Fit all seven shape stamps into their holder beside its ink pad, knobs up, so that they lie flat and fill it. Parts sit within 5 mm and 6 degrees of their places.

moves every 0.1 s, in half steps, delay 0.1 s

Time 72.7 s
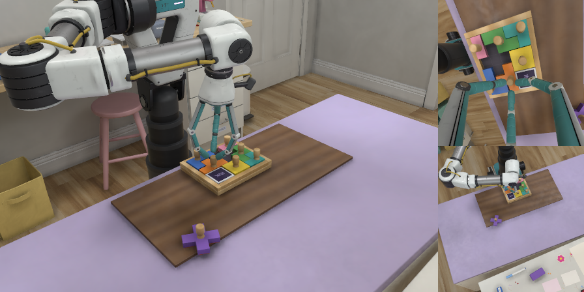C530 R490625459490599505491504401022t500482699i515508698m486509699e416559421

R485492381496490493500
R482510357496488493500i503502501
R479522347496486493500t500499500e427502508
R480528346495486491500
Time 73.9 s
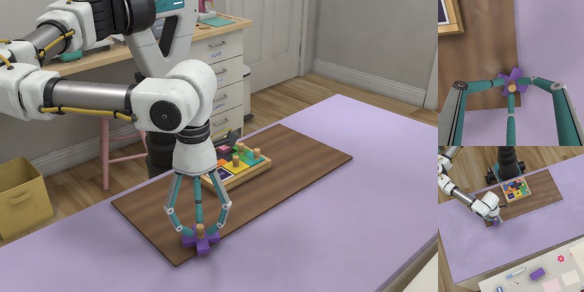C530 R484636405500600500508500400030t500478699i518511699m482511699e397562423

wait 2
Rt500502500i498498500m501499500
R501500504t500504500i496497500m503498500
Rt500504500
Rt500504500i496498500m503498500
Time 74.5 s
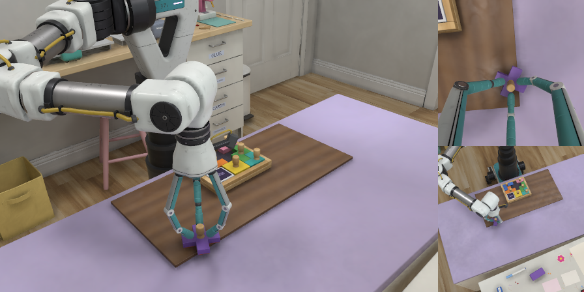C530 R484636405500600500508500400024t500481699i516509699m483510699e397562423

Rt500504500i496498500m503498500
R501494504t500504500i496498500m503498500
R502480512500504500500t500504500i496498500m503498500
R505462525500510500500t500504500i499500500m503498500
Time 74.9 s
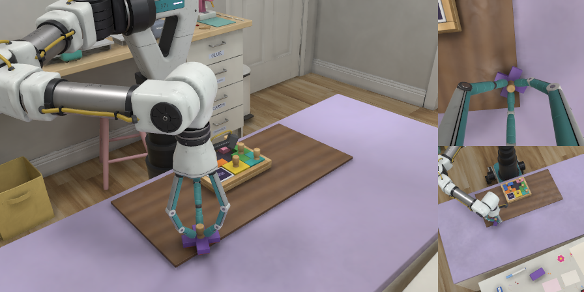C530 R484636405500600500508500400016t500486699i512507700m487507699e397562423

R510446556500524500500t500501500i499499499m500501500
R516440593500538500500t500505498i492495497m506496498
R520444623500552500500t500509496i486491494m512492495
R524450640500558500500i487492495e517482496
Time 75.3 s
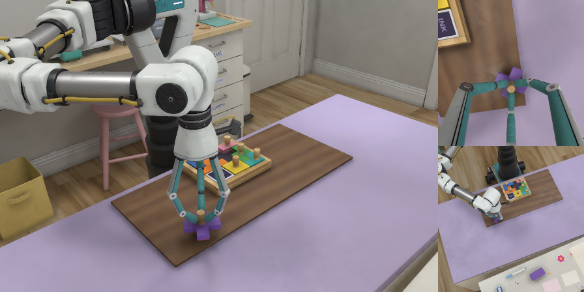C530 R486628414500600500494500400013t500488699i510506699m487507699e398559423

R526454646500562500500m513493495
R526458649500564500500
R525464650500566500500
R525466650501566502500t500509497i487493495m514493495
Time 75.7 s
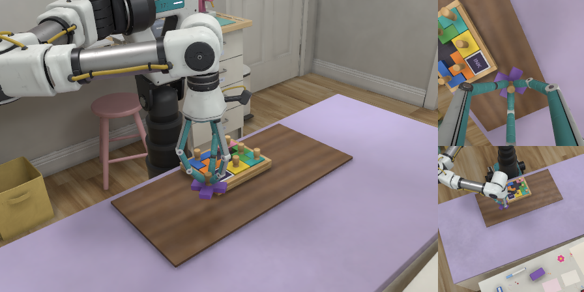C530 R490622436500600499462499408012t500488698i510506699m488507699e404556422

R526470652501566502500t500510497i486492494m515492494
R525476650501564502500t500511496i484491493m517491493
R523486642500562500500t500512496e584488499
R520500626500554500500e578492501
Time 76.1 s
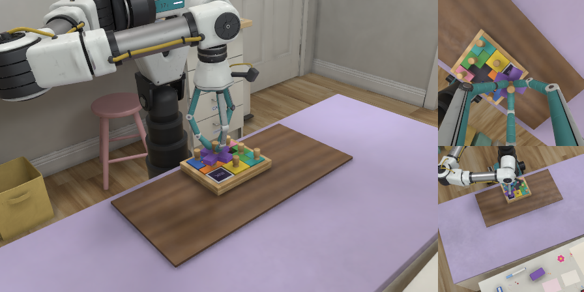C530 R493617460499600499432499427011t500489698i509506699m488507699e418555421

R515524594502542499500m517491493
R509546562503528500500
R504556533
R503554516
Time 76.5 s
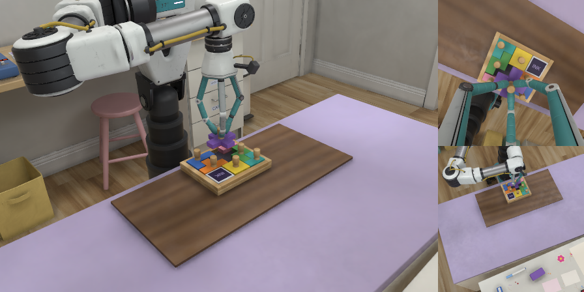C530 R496621475499600500417499444011t500489698i509506699m488507699e427556421

R501536507
hold
hold
R500500503
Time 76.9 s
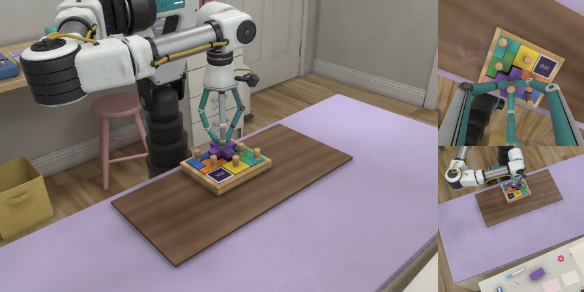C530 R496627476499600500416500445011t500489698i509506699m488507699e427559421

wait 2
R501500502498498501500
R504500502499494506500
R505504503498492507500
R505506503
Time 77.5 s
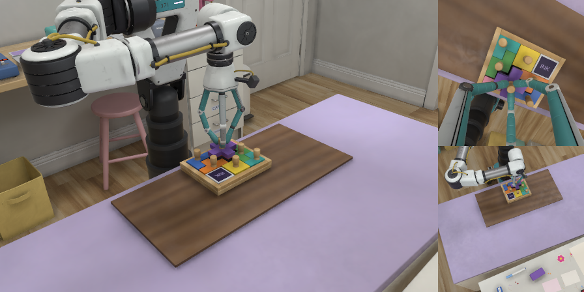C530 R496628475498600500417498444011t500489698i509506699m488507699e428559422

R501510504500496503500
R500512503
R500512503
R501512502t500511496i483492493m518490492
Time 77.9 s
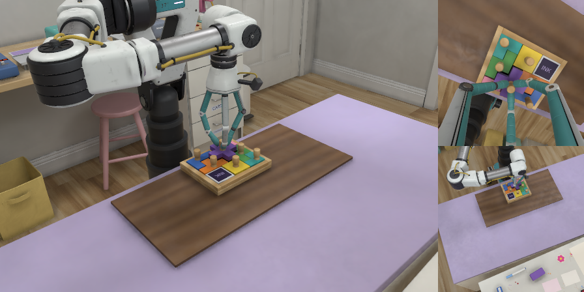C530 R496630476496600500419497442011t500489698i509506699m488507699e429560422

R501512502
R501512502
R500510503
R500508503t500506498i489494496m513494495
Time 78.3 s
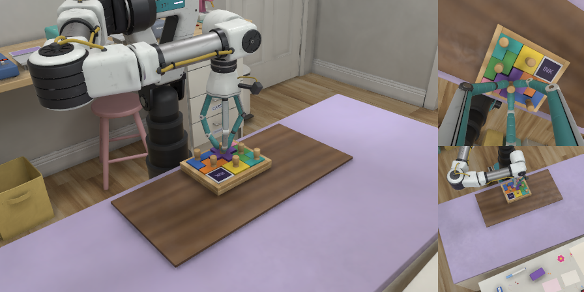C530 R496632475496600500419497442011t500489698i509506699m488507699e429561422

hold
R500502503
hold
Rt500508498i487494496m514493495
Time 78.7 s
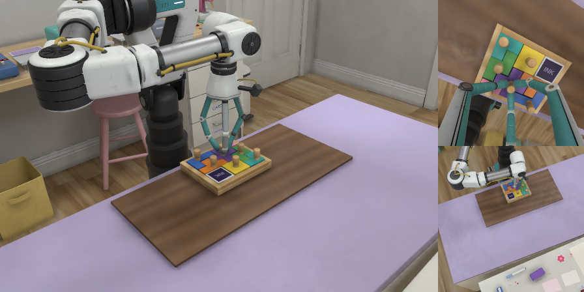C530 R496633476496600500419497442014t500487699i511506699m487508699e429562422

Rt500509498i486493495m515492494
Rt500510497i484492494m517491493
Rt500508497i487494495m514493494
Rt500503499i496498499m505498499
R500500503t500499500i501500500m499500500
Rt500498500i501501500m499501500
R500494503t500498500i502501500m498501500
R500476503t500498500i502501500m498501500
R500448503500500497500t500498500i502501500m498501500
R496414501504500492500t500492500i508505500m493504500
R492388499509500482500t500486500i512507500m489506500
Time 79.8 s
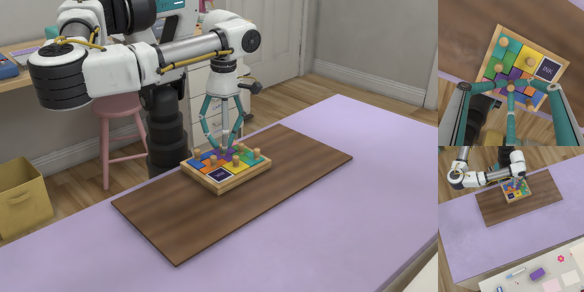C530 R496629476497600500419497442020t500484699i513508699m485509699e428559422

R482388494516500466500t500486500i512507500m489506500e377470495
R473406489525500451500t500492501i508504500m494504500e318496504
R466432487532500438500
R462454485535500433500
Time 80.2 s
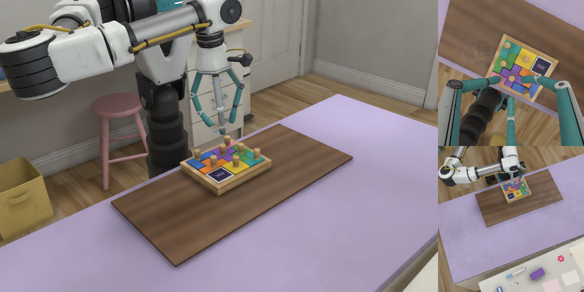C530 R495612475515598509420518443049t500469699i527515700m473515699e405556422

R463470486536500430500
R466480487534500431500
R473486489527500442500
R481492490520500455500
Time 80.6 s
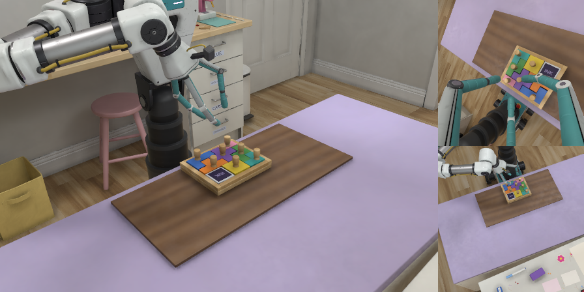C530 R491606474550582528435557450049t500469700i527516700m473516699e367563434

R491494492513502471500
hold
hold
R501498504502500499500
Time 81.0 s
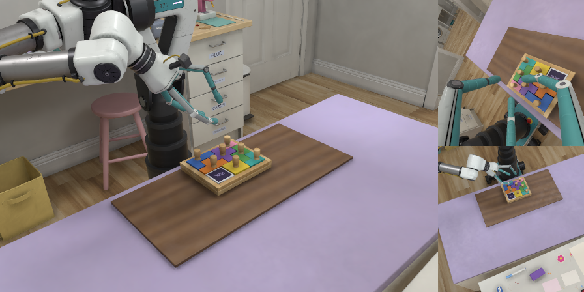C530 R490605472562571533444570455049t500469700i527516700m473516699e357563441

hold
hold
hold
hold
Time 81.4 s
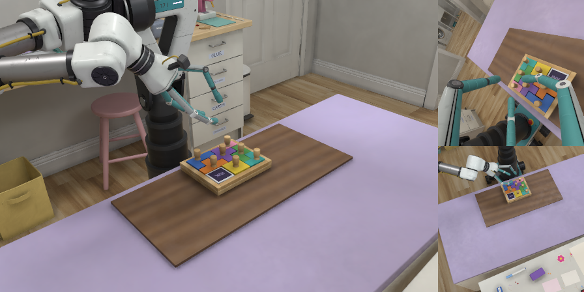C530 R490605472562571533444570455049t500469700i527516700m473516699e357563442

hold
hold
hold
hold
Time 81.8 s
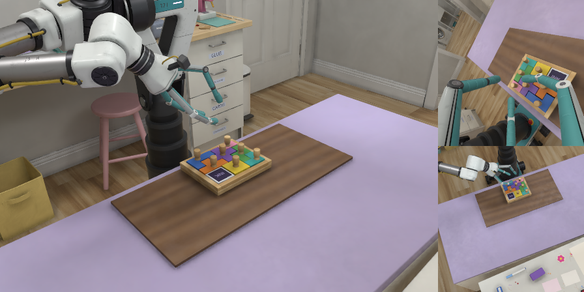C530 R490605472562571533444570455049t500469700i527516700m473516699e357563441

hold
hold
hold
hold
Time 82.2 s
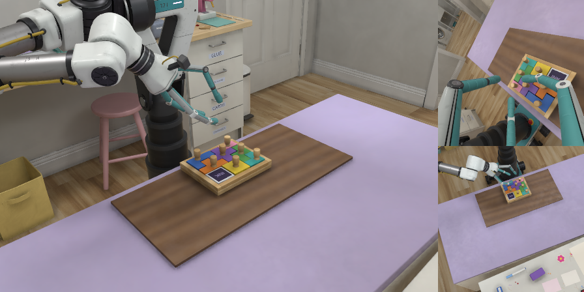C530 R490605472562571533444570455049t500469700i527516700m473516699e357563441

done
